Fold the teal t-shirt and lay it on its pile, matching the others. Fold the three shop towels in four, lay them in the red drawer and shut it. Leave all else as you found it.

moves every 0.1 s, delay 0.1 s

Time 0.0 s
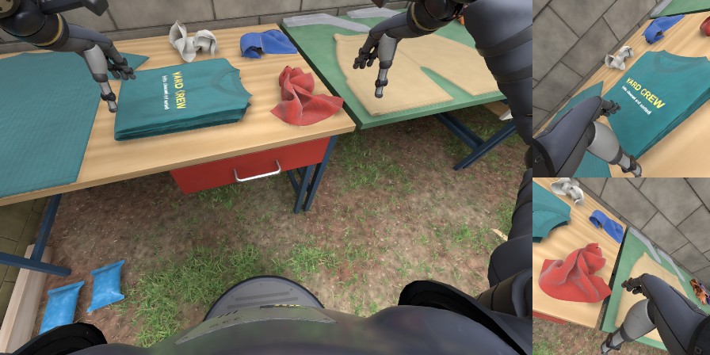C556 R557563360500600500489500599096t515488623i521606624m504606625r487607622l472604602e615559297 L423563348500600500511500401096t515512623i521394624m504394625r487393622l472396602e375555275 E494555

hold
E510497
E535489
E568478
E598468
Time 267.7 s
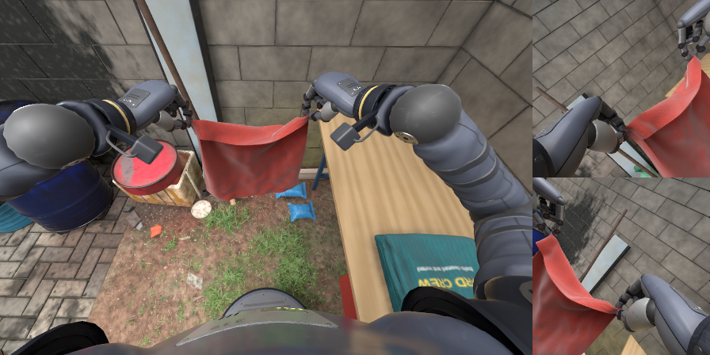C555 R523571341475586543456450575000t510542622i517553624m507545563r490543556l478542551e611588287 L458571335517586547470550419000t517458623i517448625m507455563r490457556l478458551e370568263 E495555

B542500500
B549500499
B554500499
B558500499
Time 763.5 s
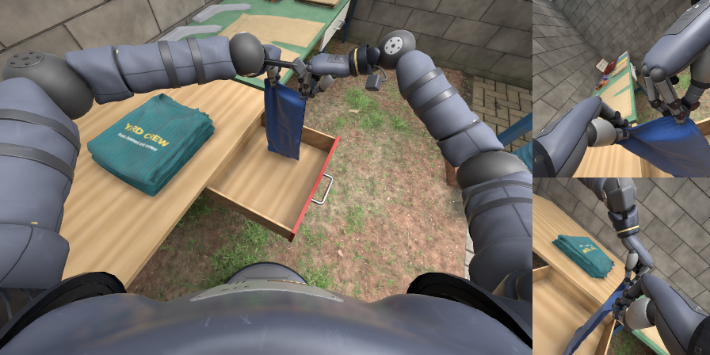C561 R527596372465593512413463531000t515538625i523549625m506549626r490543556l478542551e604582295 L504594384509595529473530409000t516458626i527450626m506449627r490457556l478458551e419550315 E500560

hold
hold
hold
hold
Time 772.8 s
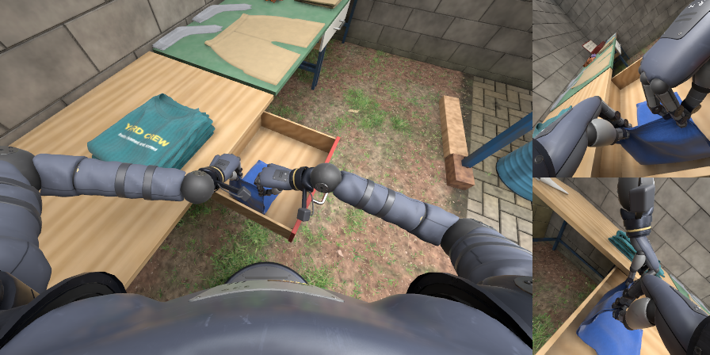C560 R497646319472595510410470531000t515538625i523549625m506549626r490543556l478542551e604607272 L476645333506598518472519406000t516458626i527450626m506449627r490457556l478458551e389575292 E500560

R508511511 L506509514497501501500
R508511510 L506509513497501501500
R507511509499499499500 L506510513497501501500
R507511509 L506510513497501501500
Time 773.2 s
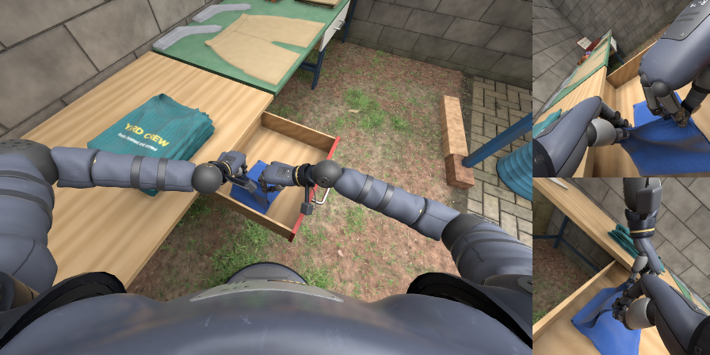C561 R500651324472596509409470530000t515538625i523549625m506549626r490543556l478542551e604605274 L479649338505599514470514406000t516458626i527450626m506449627r490457556l478458551e394575296 E500560

R507512509500500498500 L506510513497501501500
R507512509500500498500 L505510512497500501500
R507511509 L505510512497500501500
R507511509499499499500 L505510512497501501500
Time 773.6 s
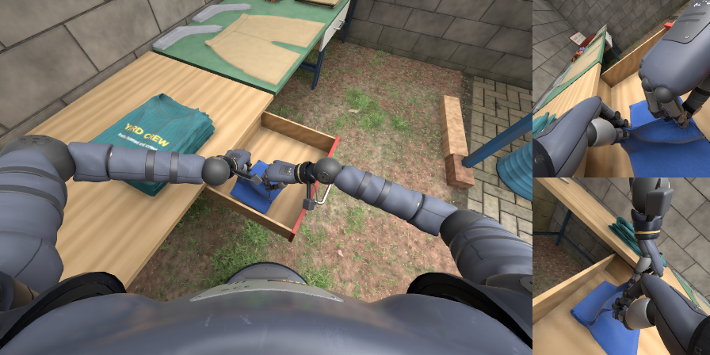C561 R503655329473596509409472529000t515538625i523549625m506549626r490543556l478542551e603604276 L481654343503600509469509405000t516458626i527450626m506449627r490457556l478458551e398577300 E500560

R507512509 L506510512497501501500
R507512509 L506510513497501502500
R507512509500500498500 L505510513496501502500e515499509
R507511509500499498500 L506510512496501501500e514497509
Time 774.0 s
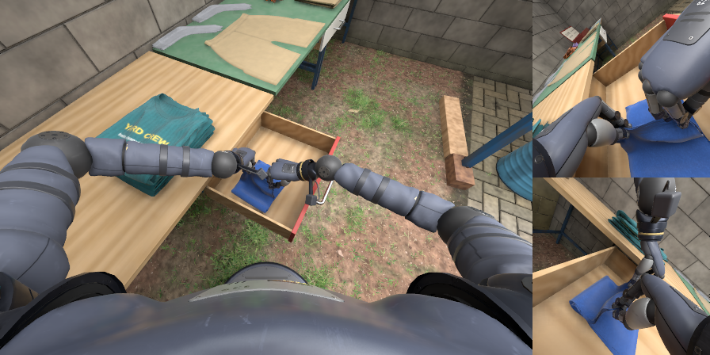C561 R505660333474596508408473529000t515538625i523549625m506549626r490543556l478542551e603604277 L484659348501600503468504405000t516458626i527450626m506449627r490457556l478458551e404578303 E500560

R507511509499499498500 L506510512497500501500e515499508
R507511510 L506510512497500501500
R507511510499500498500 L506510513496501501500
R507511509499499498500 L506510513496501502500
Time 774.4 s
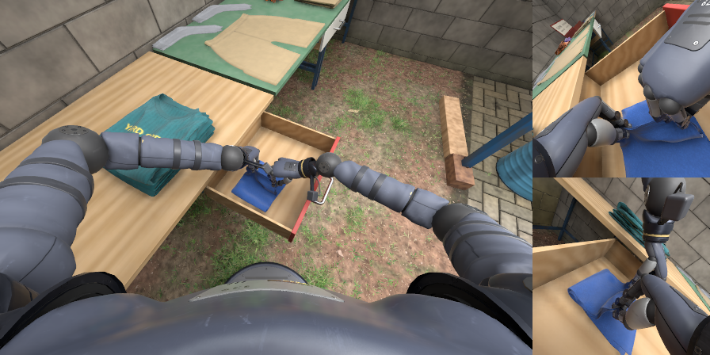C561 R508665337476597507407475528000t515538625i523549625m506549626r490543556l478542551e601604279 L487664352500600498467498406000t516458626i527450626m506449627r490457556l478458551e411578306 E500560

R507510510 L506509513496501502500
R508510510 L506509513496501502500
R508509510500499498500 L506508514496501502500
R508508510 L507507514496501502500
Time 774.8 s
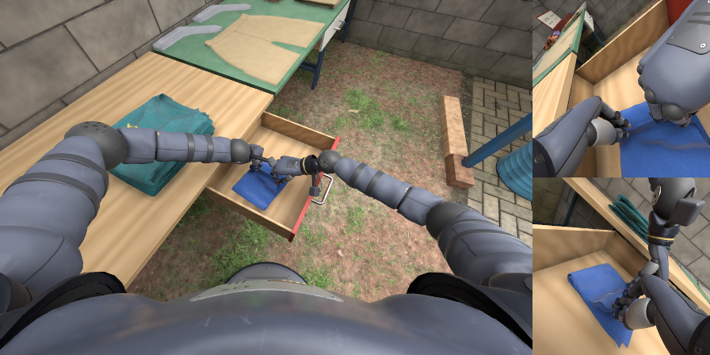C561 R511669342477597506407476527000t515538625i523549625m506549626r490543556l478542551e598605280 L490669357497600491466490406000t516458626i527450626m506449627r490457556l478458551e418578309 E500560

R507507510499500498500 L506506514496501501500
R506506509499500498500 L505504512496502501500
R505504506 L504502510497501501500e514496505
R505503504 L503501507498501501500
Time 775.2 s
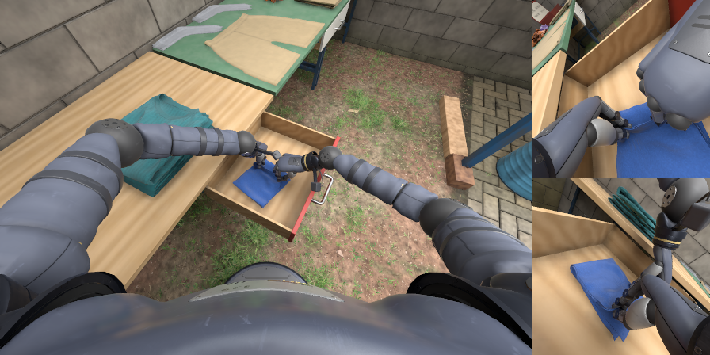C561 R513671346479598506406478526000t515538625i523549625m506549626r490543556l478542551e595605282 L493671362494599485464484408000t516458626i527450626m506449627r490457556l478458551e426578312 E500560

L502500504
R502502500
hold
hold
R504502501499502496500 L501500503504502498500
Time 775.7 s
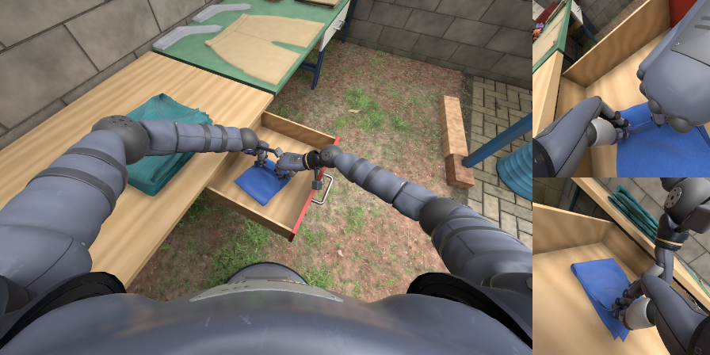C560 R514671347479598506406478526000t515538625i523549625m506549626r490543556l478542551e595605283 L494671363494598483464482408000t516458626i527450626m506449627r490457556l478458551e429577313 E500560

R506502502498504494500 L503499505507503497500
R505502502498503495500 L502499504505502498500
hold
hold
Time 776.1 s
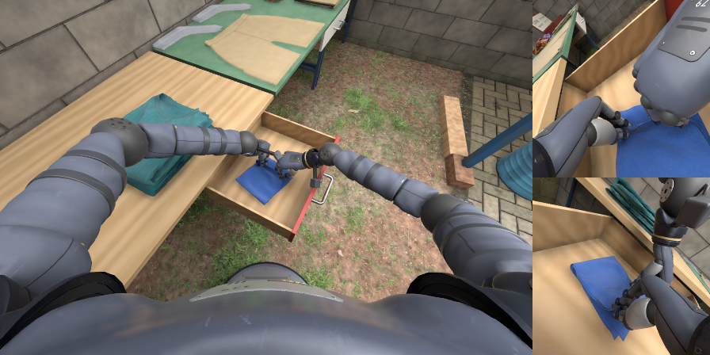C560 R516671348485599505406484530000t515538625i523549625m506549626r490543556l478542551e596604284 L496671364496599490461489409000t516458626i527450626m506449627r490457556l478458551e428578312 E500560

hold
R503502498t504533484 L498500502501500500500i491517492
R504502498500500498500t502523489i498492496m500492493r500499502l500499501 L498500504t502475489i494509495m499510492r500501502l500501501
R505503498499500498500t501502497i500508500m501509499r500499503l501497503 L499499504502500499500t500499497i497495499m500492498r500501504l501502505
R505503498499500498500t499486500i500517501m500518500r500498508l501498507 L499499505t500516499i498481501m500485500r500502508l500501506
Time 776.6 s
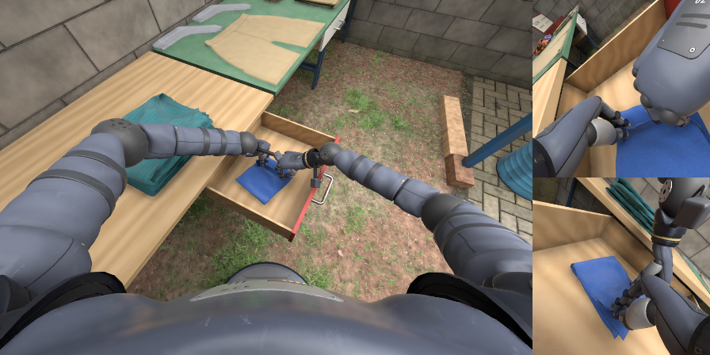C561 R516671348485599505406485529000t516539625i524550626m506550626r490542556l478541551e596603284 L496671365496599491461490409000t516458626i527449626m506449627r490458556l478458551e429579312 E500560

R504502498499500498500t499483501i500516500m499517500r500499505 L499500504502500499500t499520499i498483499m500483499r500501505l501502507
R502500498t499484501i499515499m499514500l500500504 L502499503t499520500i498486499m500486500
R502499499500500499500t500494500i499507499m499505499r500500502 L502499502501501499500t499509500i499495499m500494499r500500502
R503499499500500499500m500501500l500500502 L502499502502501499500t500502500i500499500l500500501
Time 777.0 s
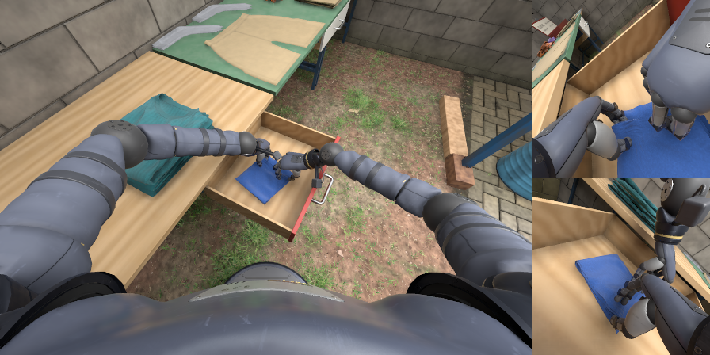C561 R518671347488599504405487530029t515524624i524567626m507570625r490541563l479539558e597603284 L496671366497600493461493408029t515475624i524430625m507431625r490459563l479461558e428579312 E500560

R503499500499500499500r500500502 L501500502r500500502
R503500500499500499500r500500502e502495503 L501500502501500500500i500501500r500500502
R502500500500500499500 L502500502501500500500
R503500500500500499500 L501500502502499499500
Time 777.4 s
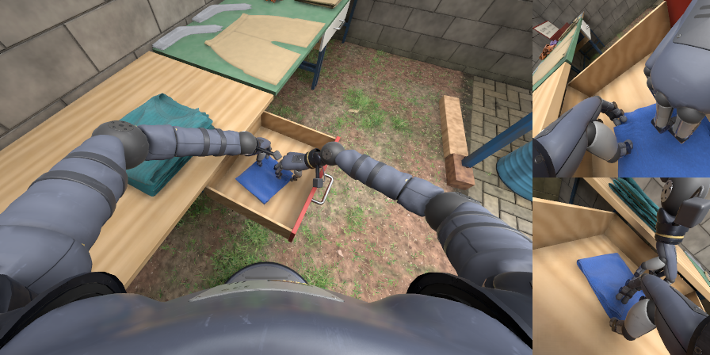C561 R519671347489599503405489530033t515523624i523571625m507571625r490540565l478539560e598602285 L496671367498600495460495409032t515477624i524429625m506429625r490460565l479461559e428580312 E500560

hold
L500501500500500500500
hold
hold
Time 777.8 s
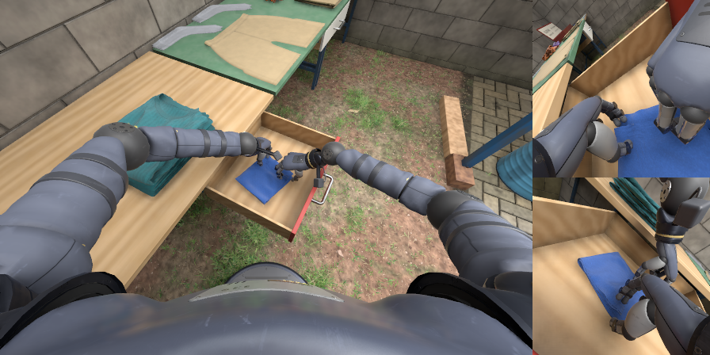C561 R520672347490599503405490530033t515523624i523571625m507571625r490540566l478539560e598601285 L497671368499600497460497408032t515477624i524430625m506429625r490460566l479461560e429580311 E500560

R501496500 L501496502501500500500
R503492500 L502491504502500499500
R503487500500501500500 L502486504503500498500
R502483500500501501500 L501483502504499498500
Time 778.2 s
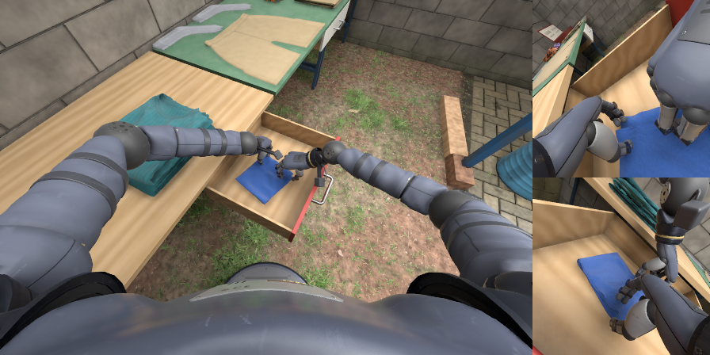C561 R521670347490599503405490530033t515523624i523571625m507571625r490540566l478539560e599600285 L497670369499600498460498408032t515477624i524430625m506429625r490460566l479461560e428580311 E500560

R501481500501501502500 L501481500504499498500
R500481499501502502500 L500481499505498499500e490492500
R500481499501502503500 L500481499505498498500
R500480500501502503500 L500481498504498498500
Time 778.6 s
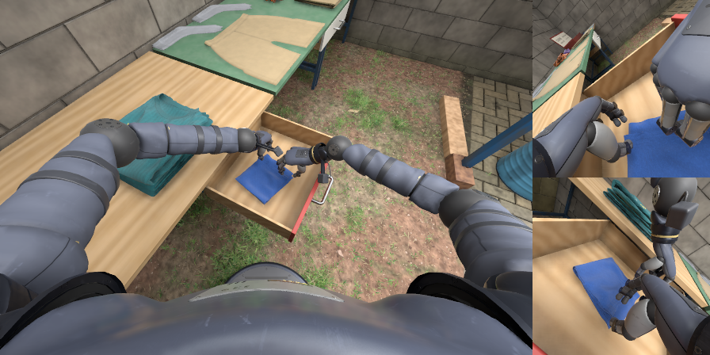C561 R521662347488599504406487532033t515523624i523571625m507571625r490540566l478539560e603598284 L498662370502600505462505408032t515477624i524430625m506429625r490460566l479461560e424577311 E500560

R498481499501502503500 L499481496504498498500
R498481499501502503500 L499481495505498498500
R497482498501502503500 L498483495504498499500
R497484499 L499485494503499499500
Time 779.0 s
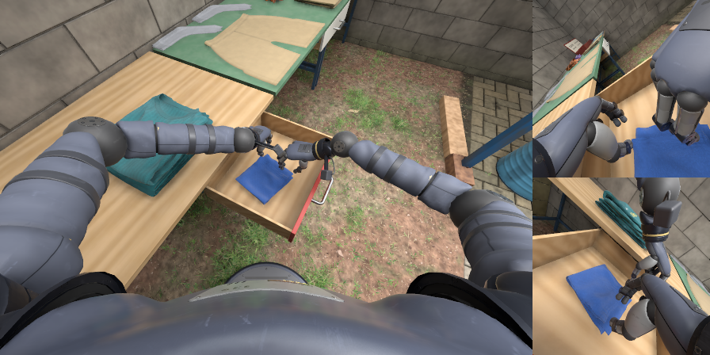C561 R520654347483598506408482534033t515523624i523571625m507571625r490540566l478539560e606596283 L498653369505599512465513407032t515477624i524430625m506429625r490460566l479461560e419576310 E500560

R498488499500501501500 L500488496503499499500
R498492499500501501500 L499492497502499499500
hold
R500499500 L500499499
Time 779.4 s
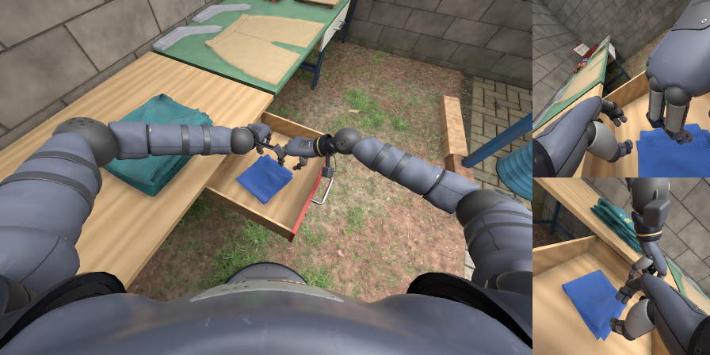C561 R519648346481598507409480536033t515523624i523571625m507571625r490540566l478539560e608594282 L497648367506598516467517407032t515477624i524430625m506429625r490460566l479461560e415575309 E500560

hold
hold
E501499
E515496
E540489
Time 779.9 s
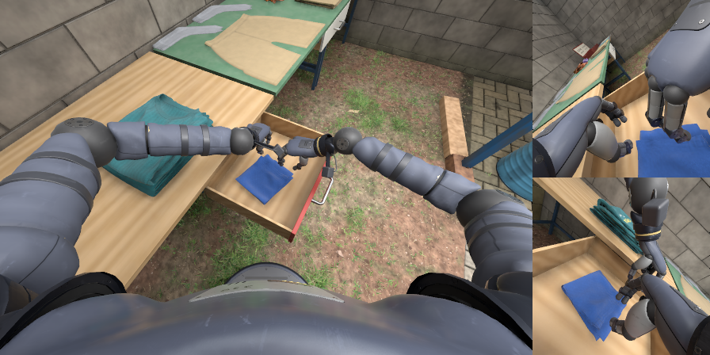C560 R520648346481598507409480536033t515523624i523571625m507571625r490540566l478539560e608594282 L498648367506598516467517407032t515477624i524430625m506429625r490460566l479461560e415575310 E500560

E572481
E604472
E629466
E645461
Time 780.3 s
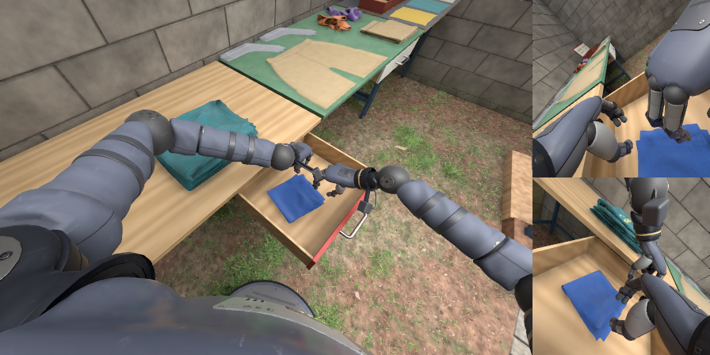C555 R556650333485598513425480564033t515523624i523571625m507571625r490540566l478539560e618596243 L541650359511598514439517423032t515477624i524430625m506429625r490460566l479461560e445577331 E519555

E651460
E646461
E631465
E607472
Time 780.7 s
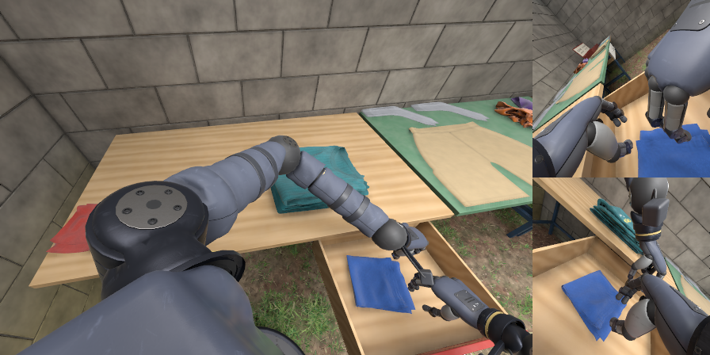C546 R606653276496598519479480596033t515523624i523571625m507571625r490540566l478539560e602600167 L610653306517598504405517475032t515477624i524430625m506429625r490460566l479461560e517581342 E556545

E575480
hold
hold
hold
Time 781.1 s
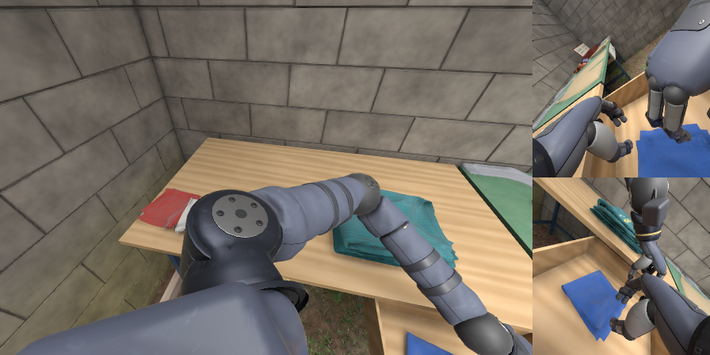C541 R616655240502598520510480597033t515523624i523571625m507571625r490540566l478539560e578602137 L629655266517598499402517506032t515477624i524430625m506429625r490460566l479461560e552583330 E574540

hold
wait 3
E495501
E477505
E447510
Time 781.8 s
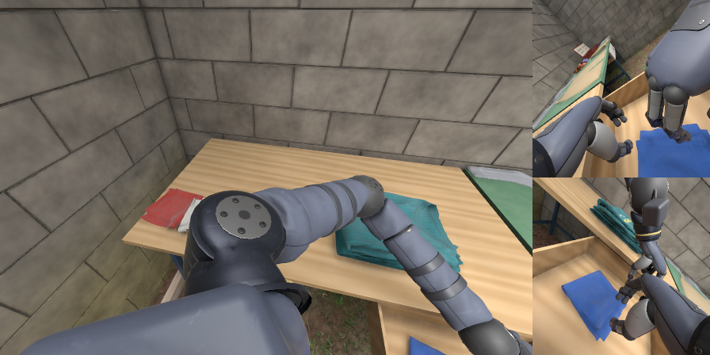C541 R616655240502598520510480597033t515523624i523571625m507571625r490540566l478539560e578602137 L629655266517598499402517506032t515477624i524430625m506429625r490460566l479461560e552583330 E574540

E413516
E384522
E365526
E358527
